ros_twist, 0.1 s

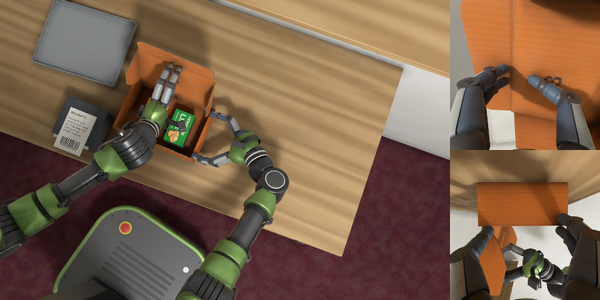R 519 3 859, -19 88 -43, -97 -24 -8, 104, tips 0 -62 145, 12 60 146, -12 59 147. L 585 142 971, 98 19 -10, -10 -2 -100, 32, tips 0 14 141, 12 -35 148, -12 -35 148. Base. Camera 326 -180 2309, 13 8 -99, 56 -83 0

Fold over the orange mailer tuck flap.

right_twist: {linear: {x: 0.005, y: 0.000, z: -0.003}, angular: {x: 0.00, y: 0.00, z: 0.00}}
right_gripper: {position: 0.089}
right_thumb: {thumb_x: 0.000, thumb_y: 0.000, thumb_z: 0.000}
right_index: {index_x: 0.000, index_y: 0.000, index_z: 0.000}
right_middle: {middle_x: 0.000, middle_y: 0.000, middle_z: 0.000}
left_twist: {linear: {x: -0.003, y: -0.003, z: -0.073}, angular: {x: 0.01, y: -0.02, z: 0.02}}
left_gripper: {position: 0.023}
left_thumb: {thumb_x: 0.000, thumb_y: 0.132, thumb_z: 0.021}
left_index: {index_x: 0.000, index_y: -0.105, index_z: 0.021}
left_middle: {middle_x: 0.000, middle_y: -0.118, middle_z: 0.022}
cmd_vel: {linear: {x: 0.000, y: 0.000}, angular: {z: 0.00}}
